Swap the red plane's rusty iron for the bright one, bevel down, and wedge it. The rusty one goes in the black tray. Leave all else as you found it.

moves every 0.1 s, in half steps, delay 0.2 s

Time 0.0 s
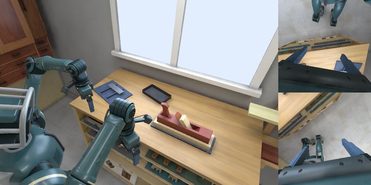C538 R489645339499600500559500419110e454614278 L435648409501600500441501581110e368608441

hold
R500496500 L500496500
R500486500e500486500 L500486500e500486500
R500472500e500470500 L500472500e500470500
R500460500e500460500 L500460500e500460500
R500452500e499456502 L500452500e501458498
R500448500e499454504 L500448500e501456498
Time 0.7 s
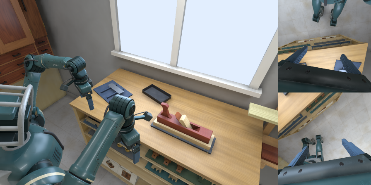C538 R489639339499600500559500419110e454609278 L435642409501600500441501581110e368602441

R500454500e499456502 L500454500e501458498
R500460500e500460500 L500460500e500460500
R500460500e500460500 L500460500e500460500
R500460500e500460500 L500460500e500460500
R500460500e500460500 L500460500e500460500
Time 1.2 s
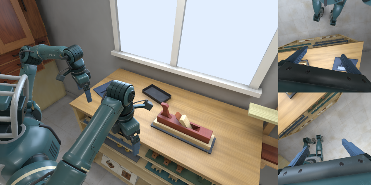C538 R489626339499600500559500419110e454597278 L435628409501600500441501581110e368591441

R500462500e501460498 L500462500e500460500
R500460500e500460500 L500460500e500460500
R500462500e500460500 L500462500e500460500
R500462500e500460500 L500460500e500460500
R500466500e501462496 L500466500e499460502
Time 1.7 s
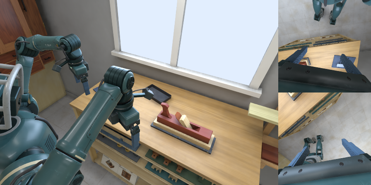C538 R489616339499600500559500419110e454586278 L435618409501600500441501581110e368580441

R500476500e502468494 L500476500e499466504
R500490500 Le499482502
hold
hold
hold
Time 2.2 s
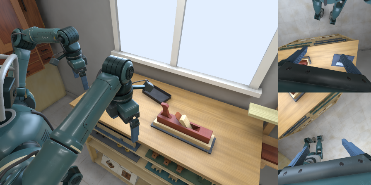C538 R489611339499600500559500419110e454580277 L435613409501600500441501581110e368573441

hold
hold
R500498500500502500500
R499498496502506501500
R501498490504510501500
R502498486504516501500
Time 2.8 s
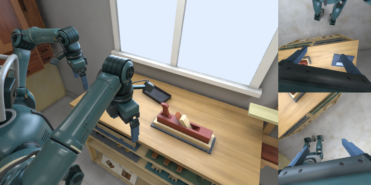C538 R489610339499600500558501418110e454580277 L435613409501600500441501581110e368573441

R504496482506522502500
R503494478508528501500
R503494471510532503500
R502496467511536506500
R502498467513542506500e482514465
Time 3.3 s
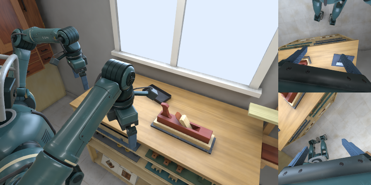C538 R490609334498600507538507408110e452582271 L435613409501600500441501581110e368573441

R503498465515546507500e480516462
R499500462515550511500e484524459
R499502462517552514500e486530458
R501504463518554516500e486534458
R501508465521556521500e486538458
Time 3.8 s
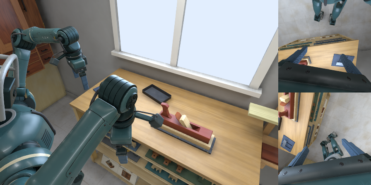C538 R490609324496597522493522403110e448588261 L435613409501600500441501581110e368573441

R498510466521558526500e489542461
R497512470520558529500e491546462
R497516476521556534500e496550465
R497518482520554538500e500554468
R497518489518554541500e505558472
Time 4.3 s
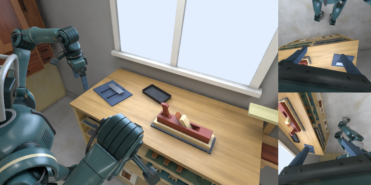C538 R490612316490589545438530427110e445601249 L435613409501600500441501581110e368573441

R495518496518552548500e509558478
R495518503517548552500e512560483
R494516511515544553500e518560489
R494516519510540556500e525558495
R492522527503536562500e532552504
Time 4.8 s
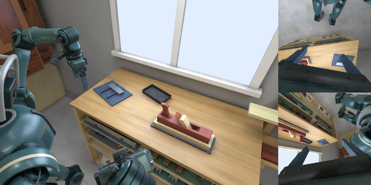C538 R489617315479573565405501468110e448617244 L435613409501600500441501581110e368573441

R490530532497530564500e533550508
R489536536488526565500e536546513
R487540542481524567500e542542520
R484542545473522567500e542538526
R481542546467518563500e542532528
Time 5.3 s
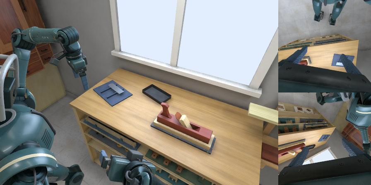C538 R485625324459559569417444498110e457630246 L435613409501600500441501581110e368573441

R477540547464516560500e540528532
R472536548459514556500e540522534 Le498498499
R470534547454512553500e541518536
R471530545453512548500e539512535
R473530544451514541500e535508534
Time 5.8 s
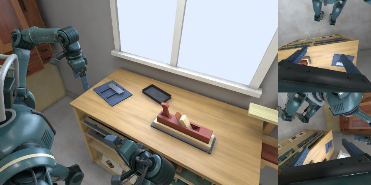C538 R478635337436553556459415535110e468637255 L435613409501600500441501581110e368573441

R476524543451516535500e531502533
R482522543450518530500e531498535
R489522541450522524500e527494534
R496520539452526518500e522486530 Le500500500
R499518535453526515500e519482527 Le502502501
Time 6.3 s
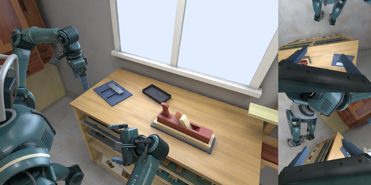C538 R473642349427554542494434575110e476638265 L435613409501600500441501581110e368573441

R502518534457526511500e516480528
R502518532460526508500e515480526
R502516526462524507500e512478523
R503514522467524506500e510482520
R504512520469522505500e507480517
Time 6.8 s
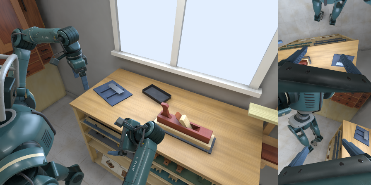C538 R473647358430562535519470593110e481632273 L435613409501600500441501581110e368573441

R503512516472520504500e507482517
R504508514477518501500e505484512
R503508511481514500500e503484509
R502506507485512500500e502490507
R503504505489510501500
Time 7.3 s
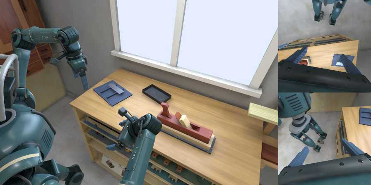C538 R474650362434569530537494593110e483628277 L435613409501600500441501581110e368573441

R501504504492506499500
hold
hold
hold
B501499500
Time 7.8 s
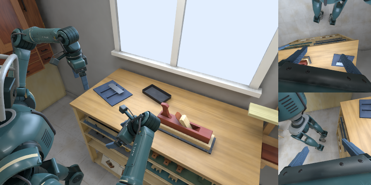C538 R474651363436571529541500591110e483627278 L435613409501600500441501581110e368573441

B505496498
B513491496
B522485493
R506502500 B530479491
B536474488
L502500499 B541470487
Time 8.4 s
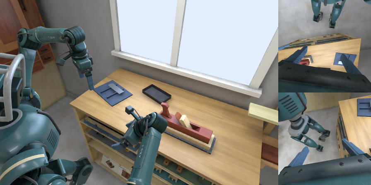C538 R485651361436571530543500590110e492627276 L447613408501600500443501582110e380573441

B545467486
B548464485
B549463484
B549464484
B548465484
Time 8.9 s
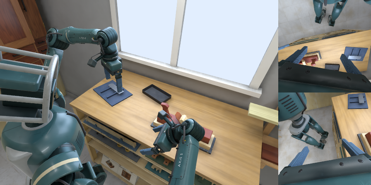C538 R516651354438571534548500588110e519627268 L481613403501600500447501585110e416573440

B545467485
B540471487
B535475489
B528479491
B521485493
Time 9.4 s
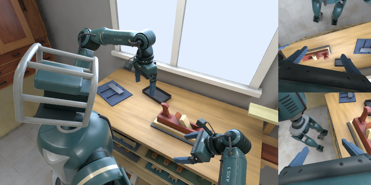C538 R545651345440571537552500585110e543627260 L513613396501600500452501588110e450573437

B513491495
B506496498
R496498501
hold
hold
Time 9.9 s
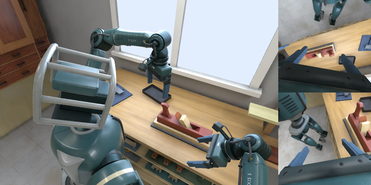C538 R553651343440571538554500584110e550627258 L521613394501600500453501588110e459573436

hold
E502501
E519507
E549518
E582531
E606540
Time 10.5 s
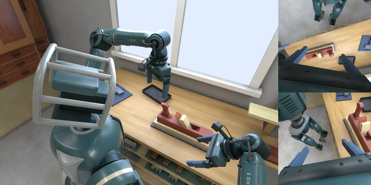C538 R553651343441571538554500584110e550627258 L521613394501600500453501588110e459573436

E612543
E599538
E568526
hold
hold
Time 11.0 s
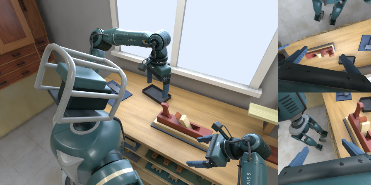C538 R553651343441571538554500584110e550627258 L521613394501600500453501588110e459573436

hold
hold
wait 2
R504502516500500500466 L497508508500490500466
R507504534 L495516518500478500500
R514508558 L493526531500466500500
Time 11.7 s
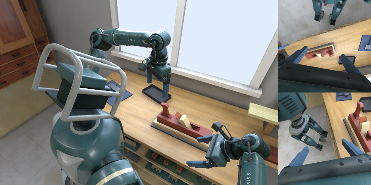C538 R553651343441571538554500584110e550627259 L521613394501600500453501588110e459573436

R520510574 L489534541500454500500
R524510587 L486540546500446500500e467500520
R524512593 L486542546500444500500e468502519
R523512594 L486542546501442501500e479514533
R525512594 L486544549501442501500e482522539
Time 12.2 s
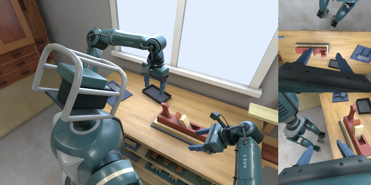C538 R558654364440571538553500585076e559625277 L518623405501600500419501558076e451574442

R525512594 L487544551500442500500e482526542
R524512596 L486542549500442500500e482526539
R524512596 L487542548500442500500e483530541
R524514593 L487544548500444500500e482530536
R523520591 L487544548500444500500e483534538
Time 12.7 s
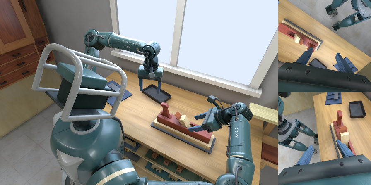C538 R564657388440571537553500585076e562625304 L514633417500600500401500512076e446581453

R520528586 L486542546501442501500e481528532
R515548566 L486542549501442501500e481530532
R509562541500502500500 L487542548500442500500e478534532
R505554520 L486542546500442500500e479540533
R501534507500500500500 L486542546501444501500e479540530
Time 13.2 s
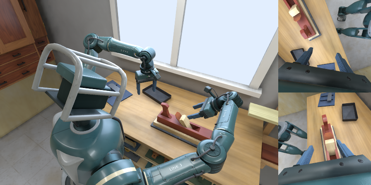C538 R569666409440571538553500585076e557631328 L511645431500600500409500459076e441589462

R500518500 L487540545501448501500e481536526
R500510500 L490536539501452499500e482536525
L492526529501462499500e487528518
L494518520500474500500
L497508511
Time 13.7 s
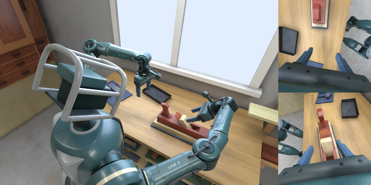C538 R569673411440571538554500584076e557634329 L507656443500600500440500420076e436599469

hold
L500500500
hold
R499502501500500500490
R498512504
R497524506
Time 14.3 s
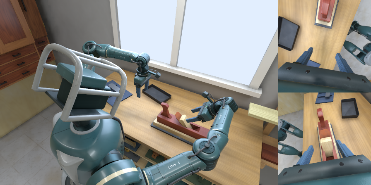C538 R569673411440571538554500584076e557634329 L507658445500600500446500416076e435600469

R497540508
R494552511
R485550514
R480542516
R480530514
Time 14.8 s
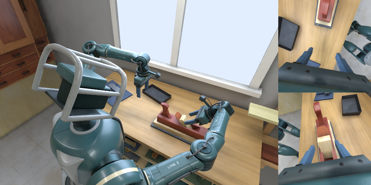C538 R567684413440571538553500585066e556639331 L507658445500600500446500416076e435600469

R484522509
R493510504
hold
R500500500
R500500500501498501460
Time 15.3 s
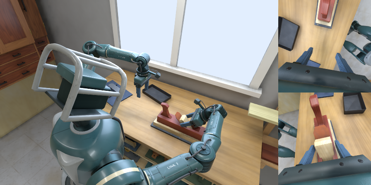C538 R564689415440571538554500584066e556642332 L507658445500600500446500416076e435600469

R500500500501498501460
R500500500500500500460
R500500500500500500460
R501500501500500500490
R501500501500500500490
R499498501500500500490
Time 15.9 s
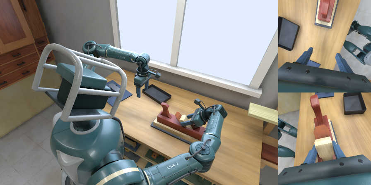C538 R564689415440570537553500585047e556642332 L507658445500600500446500416076e435600469

R497494503
R494490505
R490486507
R491488505 L500500500
R497494503
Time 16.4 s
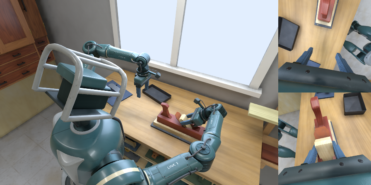C538 R562687416440570537553500585047e556641332 L507658445500600500446500416076e435600469

R499496501
hold
hold
R491488505
R481474512
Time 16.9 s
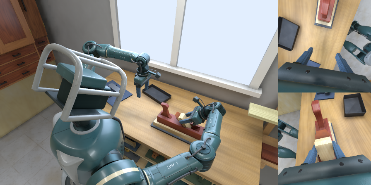C538 R562686417440570537553500585047e556640332 L507658445500600500446500416076e435600469

R471458519
R471448519
R494434500500500497500
R522426474497500494500
R545440449493500490500
